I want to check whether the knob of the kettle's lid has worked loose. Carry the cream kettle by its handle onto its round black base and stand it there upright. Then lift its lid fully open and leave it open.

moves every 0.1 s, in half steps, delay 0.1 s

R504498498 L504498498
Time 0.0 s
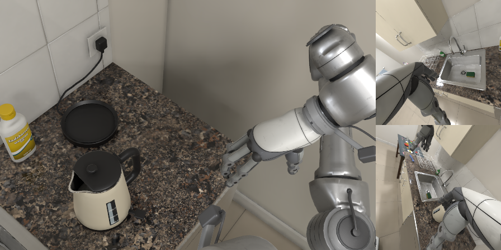C552 R548656343500600500401500486104t509490633i525612635m507613635r489613631e595650417 L493648279500600500599500514104t509510633i525388635m506387635r489387631e540617200

R503498496
R505502493495502496500
R508506486492506489500
R513510482485510481500
R516514475479514473500
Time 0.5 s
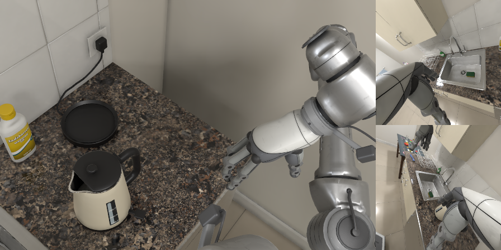C552 R549657341508599494401507490104t509490633i525612635m507613635r489613631e594650417 L493648279500600500599500514104t509510633i525388635m506387635r489387631e540616200

R521516471474520464500
R524514464469526455500
R526512461463532445500
R525506457463540436500
R525496457463546427500
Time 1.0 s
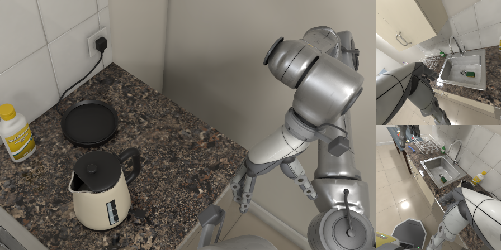C552 R556660331542581460413548507104t509490633i525612635m507613635r489613631e593649417 L493648279500600500599500514104t509510633i525388635m506387635r489387631e540616200

R517486456464554417500e500492496
R507478458466562407500e500492496
R493470463472566397500e494494497
R477464469475568386500e492494498
R456462478481570376500
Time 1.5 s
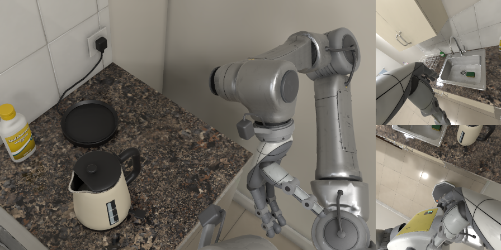C552 R556652319550518415491598515104t509490633i525612635m507613635r489613631e592647416 L493648279500600500599500514104t509510633i525388635m506387635r489387631e540617200

R435464490487570366500
R418472504492564359500
R402486517494560351500
R389502531493554345500
R383520548489546342500
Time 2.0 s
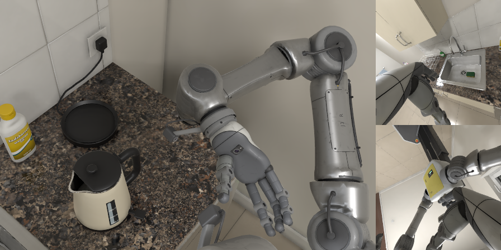C552 R530645321487484402593532482104t509490633i525612635m506613635r489613631e589647416 L493648279500600500599500514104t509510633i525388635m506387635r489387631e540616200

R379540563486538339500e487496498
R382558576479532340500e486496496
R388576588472528343500e489498497
R402590601462526350500e490502499
R417600611455524358500e491502500
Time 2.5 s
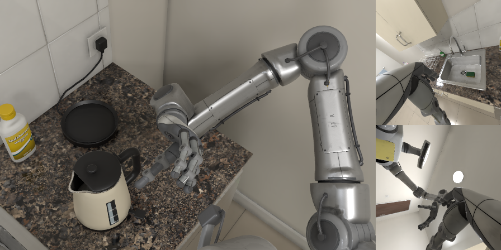C552 R498663343457513411536412470104t509490633i525612635m506613635r489613631e586646415 L493648279500600500599500514104t509510633i525388635m506387635r489387631e540616200

R431610617446524368500e491502500
R449614621442524381500e488504499
R466618623439526392500e491504500
R483614620440528405500e493502499
R499610616441530416500e493502499
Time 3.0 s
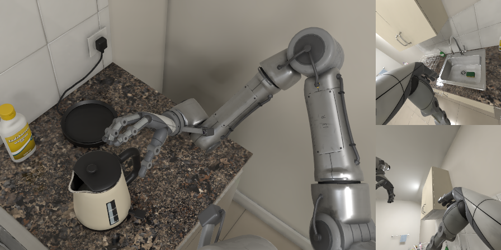C552 R485693375454512412437426523104t509490633i525612635m506613635r489613631e584647415 L493648279500600500599500514104t509510633i525388635m506387635r489387631e540616200

R512600610444532430500e494502501
R522590599450532441500e496502500
R529578587454528452500e496504500
R530564572462526464500
R527550558471522472500
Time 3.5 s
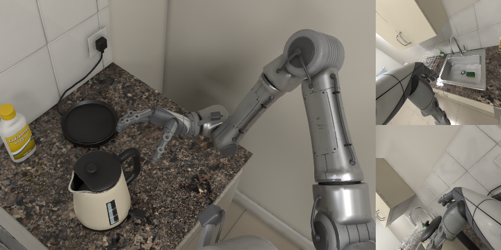C552 R490716402436501423424484563104t509490633i525612635m506613635r489613631e583647415 L493648279500600500599500514104t509510633i525388635m506387635r489387631e540617200

R523536542480518479500
R516520525486512487500
R510508510
R504500500499502498500
hold
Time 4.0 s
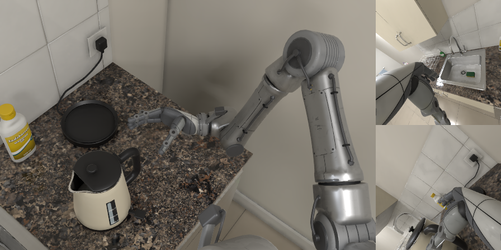C552 R493722409429500430430500571104t509490633i525612635m506613635r489613631e583647415 L493648279500600500599500514104t509510633i525388635m506387635r489387631e540617200

hold
hold
hold
hold
R505496497
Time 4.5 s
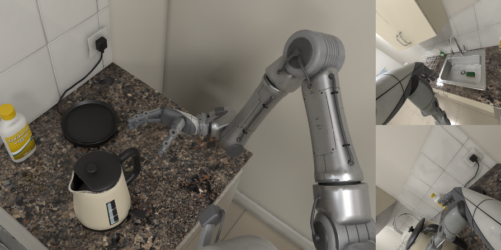C552 R493722409429500430430500571104t509490633i525612635m506613635r489613631e583647415 L493648279500600500599500514104t509510633i525388635m506387635r489387631e540617200

R505494497
hold
hold
hold
R493510488t500502501i500497501m500497500r500497500
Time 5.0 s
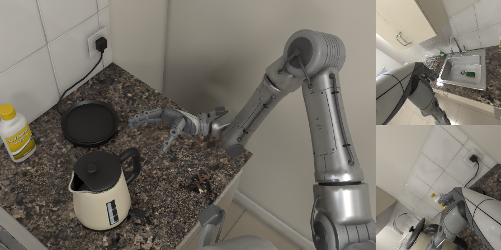C552 R493721408429500430430500571104t509490633i525612635m506613635r489613631e583646414 L493648279500600500599500514104t509510633i525388635m506387635r489387631e540617200

R483526477t501506501i500494501m500494500r500494500
R471542468t501509500i500491500m500491500r500491500
R465548460t502510500i500490499m500490500r500490500
R460546456t502509500i500491499m500490500r500490500
R463536456t500513501i500494501m500495500r500495500
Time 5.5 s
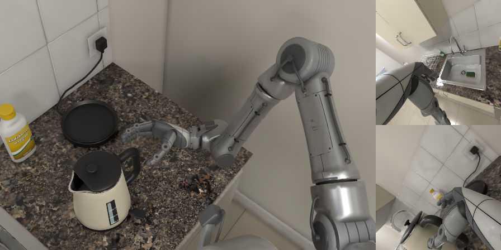C552 R485732400429500429429500571081t511502634i525599635m506600635r489600631e581660420 L493648279500600500599500514104t509510633i525388635m506387635r489387631e540617200

R468524463t500501500i500498500m500499500r500499500
R477514469t500500499i500499500m500498500r500499500
R488506482t500513499i500491500m500495500
R496500493t500500499i501500500m500499500
Rt499497500i500502500m501500500r500499500
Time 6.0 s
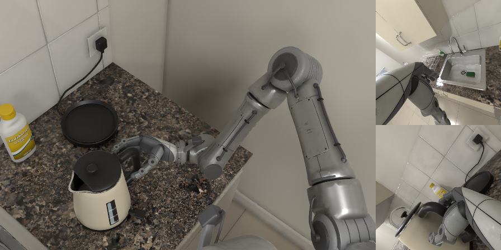C552 R479736394429500430430500571063t513513634i525591636m506595635r489597631e580667422 L493648279500600500599500514104t509510633i525388635m506387635r489387631e540617200

Rm500501500
hold
hold
Rt498485500i500484500m500484500r500484500
Rt497479498i503486502m501488503r499485502
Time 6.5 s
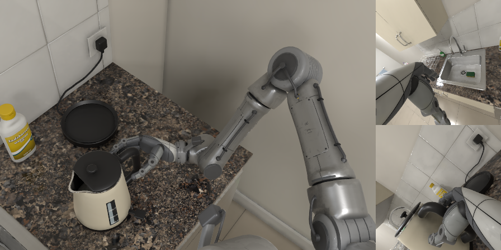C552 R479736394429500430430500571074t511502634i525592636m506592636r489593632e580667422 L493648279500600500599500514104t509510633i525388635m506387635r489387631e540617200

Rt496473493i502478498m500479495r498479497
Rt497477490i499479496m499480494r498480495
Ri497479495m498480493r499480494
Ri497480493m499482491r501481492
Ri497481491m500483489r502482490
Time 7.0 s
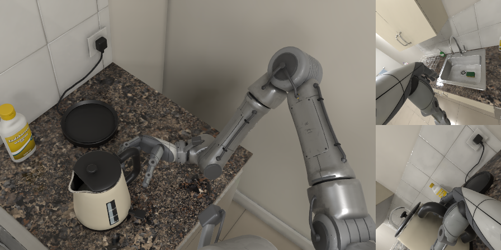C552 R479736394429500430430500571072t506470624i524558631m505560628r487560625e580667422 L493648279500600500599500514104t509510633i525388635m506387635r489387631e540617200

Ri497482490m500484488r502484489
Ri498485489m500485487r502485488
Ri499490491m500487486r502487487
Ri499494492m501488485r502488486
Ri499494492m500490485r501489485
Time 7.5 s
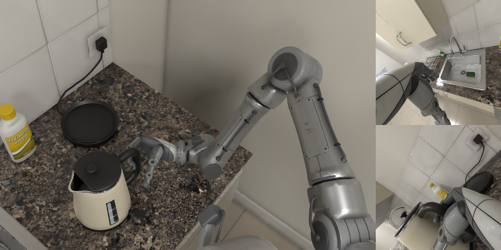C552 R479736394429500430430500571050t506470624i521536616m506536606r490536605e580667422 L493648279500600500599500514104t509510633i525388635m506387635r489387631e540617200

Ri498494491m500492484r500491485
Ri499497493m500493484r500492484
Ri500500495m500494484r499493484
R504498500i501501496m501496485r500495484
R496498493i501500495m501499489r501497484
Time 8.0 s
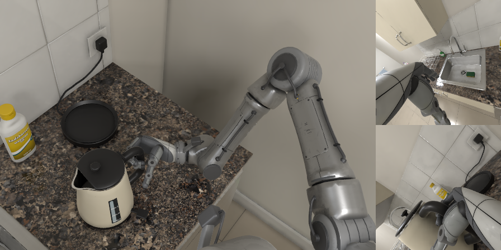C552 R478736394429500430430500571042t506470624i520532604m506525583r490524582e580668422 L493648279500600500599500514104t509510633i525388635m506387635r489387631e540617200

R485498485i500500494m501501494r503500489
R478498480i500500494m500501497
R474496478i500500494m500500497r501500497
R475494475499500503500i500500494
R480492479498500505500i500501494r500500499
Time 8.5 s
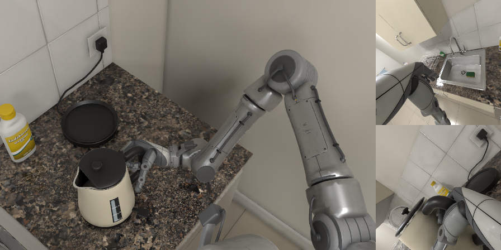C552 R473736390429499430430500571042t506471624i520531594m507526574r492523570e578672422 L493648279500600500599500514104t509510633i525388635m506387635r489387631e540617200

R487490484494498510500i500501495
R493486492492498514500i500502495
R501484497491500516500i500502495
R502484499491500516500i500502495
R502484499491500516500i500502494
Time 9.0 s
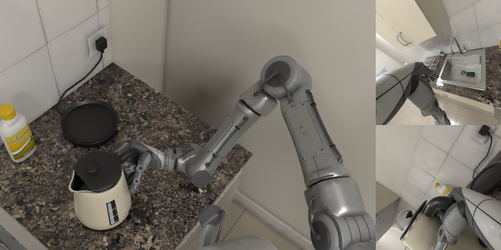C552 R471733389430487430429496571043t506471624i520534585m507526574r493523570e577678423 L493648279500600500599500514104t509510633i525388635m506387635r489387631e540617200

R504482498492498518500i501502494
R504478500490498519500i501502495
R503474501492500518500i501503495
R502454499493500513500i500503495
R503432496i500503495
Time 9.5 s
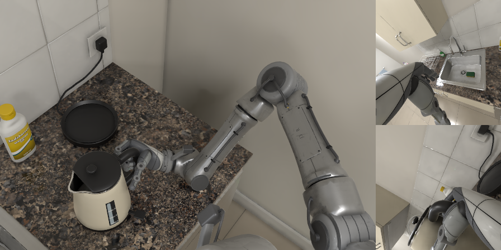C552 R471728389433472431430492571045t506471624i521538577m507526574r493523570e577682423 L493648280500600500599500514104t509510633i525388635m506387635r489387631e541617200

R506426494i501503496
R505428493497500504500t500498499
R504452495
hold
hold
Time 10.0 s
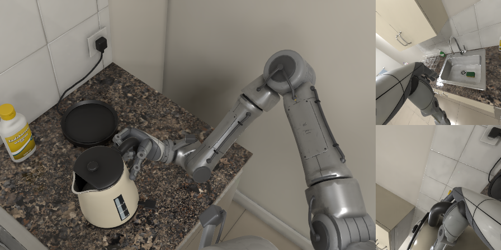C552 R471715389434472431430491571046t506470624i520539577m507526574r493523570e578671422 L493647279500600500599500514104t509510633i525388635m506387635r489387631e541616200

hold
R500490513496504502500
R497488531496510502500
R492488557495518503500
R489490576496524505500
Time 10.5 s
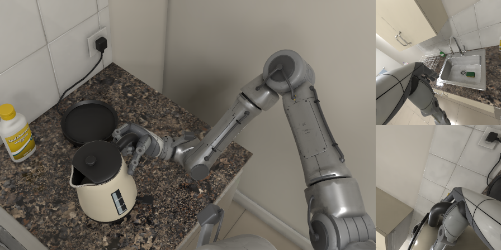C552 R470715397430471435435490575046t506470624i520539577m507526574r493523570e578671422 L493648279500600500599500514104t509510633i525388635m506387635r489387631e541616200

R486490587496528505500
R483488594496530505500
R483488595496530505500
R485486594497530506500
R484486593497530506500
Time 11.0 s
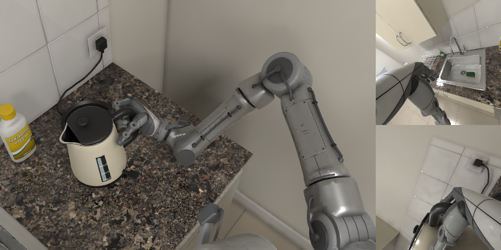C552 R464715423417468454456488589046t506470624i520539578m507526574r493523570e577675423 L493648279500600500599500514104t509510633i525388635m506387635r489387631e541616200

R483486594496530505500
R483486594494530506500
R483486594495530507500
R483490591497530506500
R486496583496528505500
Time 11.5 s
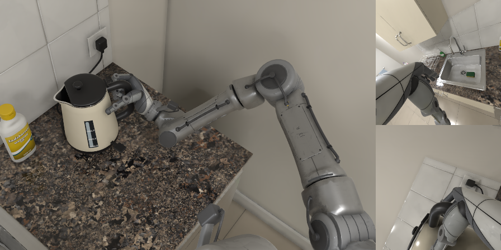C552 R459714449410464476479487597046t506470624i520539578m507526574r493523570e574683423 L493648279500600500599500514104t509510633i525388635m506387635r489387631e541616200

R489506556496520505500
R496516530496512505500
R500510509
hold
hold
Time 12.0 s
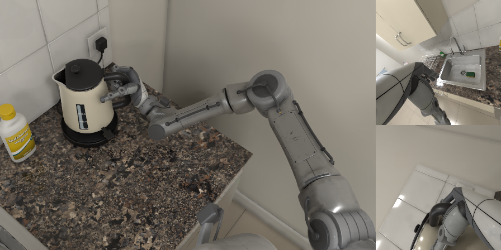C552 R457719458408463485489488599046t506470624i520539578m507526574r493523570e572690423 L493648280500600500599500514104t509510633i525388635m506387635r489387631e541616199

hold
hold
R503490496
R501496502
R499504507t500499499
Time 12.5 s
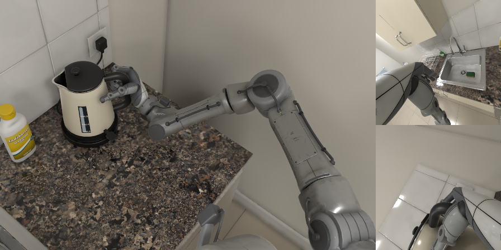C552 R457719458408463485489488599046t506470624i520539578m507526574r493523570e572691423 L493648280500600500599500514104t509510633i525388635m506387635r489387631e541616200

R499514507496500505500
R499518503
R501516497496498497500
R502510492496496488500t500500499
R505506488495494482500
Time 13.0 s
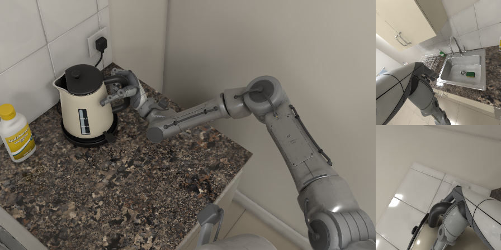C552 R456724459407466484487489599048t506468622i521539577m507526574r493523570e571694422 L493648279500600500599500514104t509510633i525388635m506387635r489387631e541616199

R505508488495492478500
R503508489496490475500t500501501
R501510490496490475500t500502501i500502497
R501510490496492475500
R502512487497492474500
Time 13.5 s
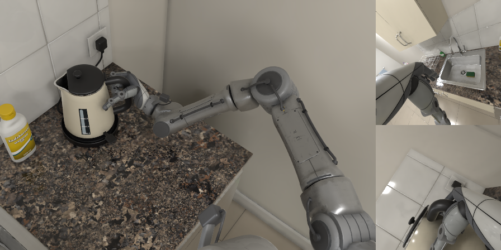C552 R455728457404484478478496597048t506469622i521541574m507526574r493523570e574685423 L493648279500600500599500514104t509510633i525388635m506387635r489387631e540617200

R502510487498490476500i500501498
R502508492497492479500i500501498
R503508494502494483500i501502498
Ri501502498
R504500498501500497500i500502498
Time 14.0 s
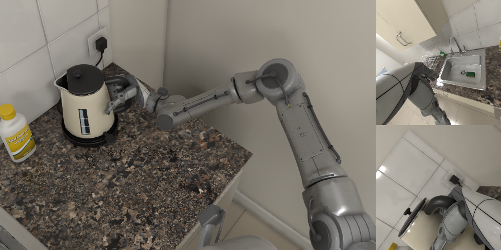C552 R455731455404500472472500596049t506470623i522544571m507526574r493523570e575679423 L493648279500600500599500514104t509510633i525388635m506387635r489387631e540617200

Ri500502498
R504496498i500502498
Ri501502498
Ri499497505m499507508r497506507
hold
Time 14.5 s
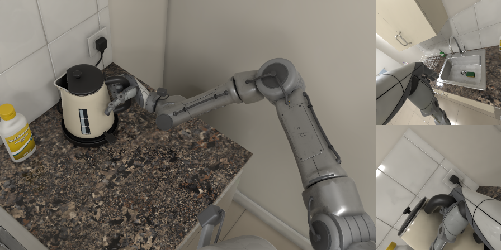C552 R455732455404500473473500596050t506470623i522545571m506527576r492525571e575679423 L493648279500600500599500514104t509510633i525388635m506387635r489387631e540617200

Ri498498506m499507508r498506507
Ri499497504m499505506r499505507
Ri500496504
Ri500496503r500502503
Ri500496504
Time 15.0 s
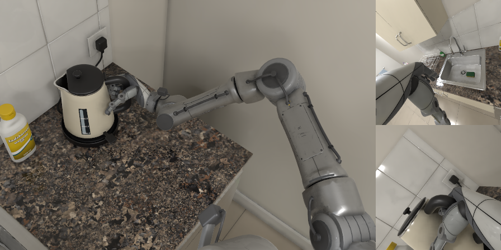C552 R455732455404500472472500596051t506470623i521539580m505536586r489533582e575679423 L493648279500600500599500514104t509510633i525388635m506387635r489387631e540617200

R504496498i500497504
Ri500497505
Ri500498504
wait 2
R541498509500502500500t504529512i503524538m501527538r498527539
R579500521500506500500t503527511i504564549m501557548r499559550
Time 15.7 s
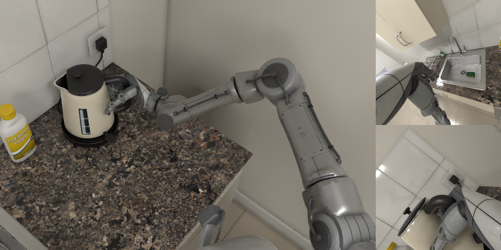C552 R456731455404500472472500596048t507471623i521535588m505536588r490533583e576678423 L493648279500600500599500514104t509510633i525388635m506387635r489387631e541617200

R595494519i504566538m501564538r500560538
R588482511t501504501i501547510m501539512r501543512
R566454505t500497500i500519499m500522501r500524501
R543426504r500515500
R523404501m500507500
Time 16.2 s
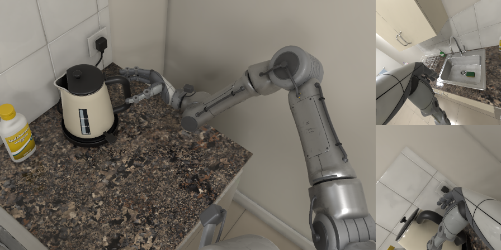C552 R476726459403500475475500597095t509495634i525607635m506604635r489604632e581660420 L494647279500600500599500514104t509510633i525388635m506387635r489387631e540617200

R515398499i500501500
R511400499e514430472
R509406500
R507426501
R506448499
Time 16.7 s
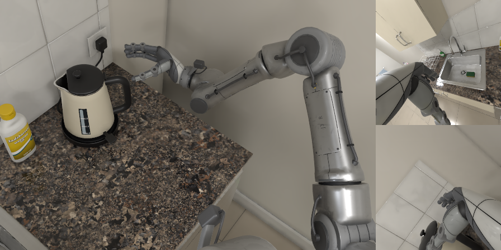C552 R479702460403500475475500597099t509493634i525608635m506609635r489609632e584641412 L493647279500600500599500514104t509510633i525388635m506387635r489387631e540616200

R504472498
hold
hold
hold
R498496496502500499500
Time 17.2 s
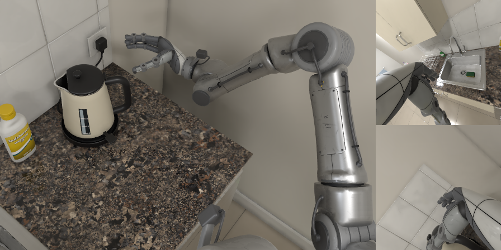C552 R480697460403500475475500597099t509493634i525608635m506609635r489609632e584639410 L493648279500600500599500514104t509510633i525388635m506387635r489387631e540616200

R486498492507498496500
R468500488511492492500
R451500481517488486500
R437498477524484480500e499532519
R427496471532482478500e499542523
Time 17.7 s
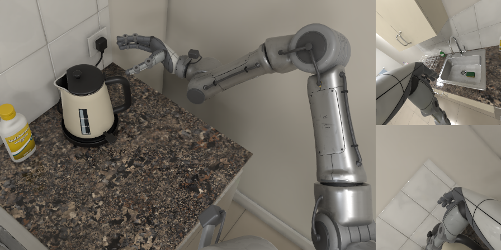C552 R471698457405510469469493595099t509493634i525608635m506609635r489609632e584643413 L493648279500600500599500514104t509510633i525388635m506387635r489387631e540616200

R421490468537478476500e492546523
R421484468545476473500e486548521
R422476469551474472500
R428472473555472472500
R439470481560470472500
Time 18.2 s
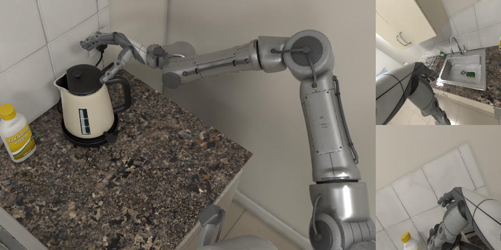C552 R450697449420545461445470578099t509493634i525608635m506609635r489609632e580654418 L493648279500600500599500514104t509510633i525388635m506387635r489387631e540617200

R454468491560470472500
R469468501560470472500e456558510
R485472506558470473500e453552505
R494474506554468473500
R507488510547468474500
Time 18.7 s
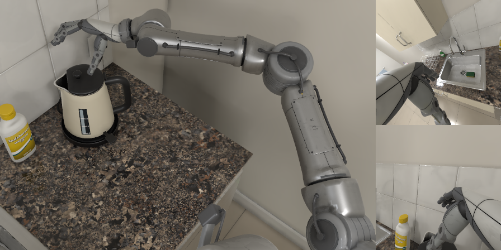C552 R441692449445580476419456538099t509493634i525608635m506609635r489609632e570668420 L493648279500600500599500514104t509510633i525388635m506387635r489387631e540617200

R517494507541466475500
R525502505535466476500e450538491
R528506501529466478500e446536488
R529510498523468479500e448528485
R526510493517470482500e454520482
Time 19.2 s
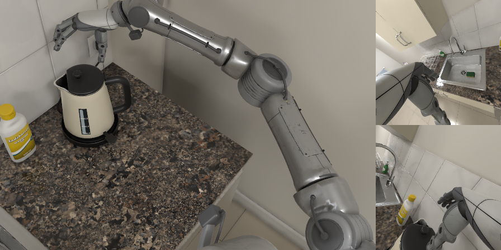C552 R446693452469595492405469497099t509493634i525608635m506609635r489609632e559675418 L493647279500600500599500514104t509510633i525388635m506387635r489387631e540616200

R524510489513474486500e458518486
R521508489508478489500e465514485
R518504490505484493500e475508488
R510502493e480506493
hold
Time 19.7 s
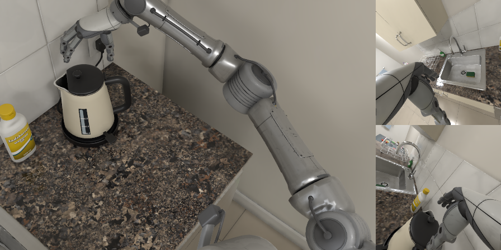C552 R451695450480598495405480476099t509493634i525608635m506609635r489609632e554677416 L493648279500600500599500514104t509510633i525388635m506387635r489387631e540616200

R505498497
R505496497500500500500
hold
R503502496501500497500t500503500i500496500m500497500r500498500
R497516495502500495500t501506500i500493500m500494500r500495500
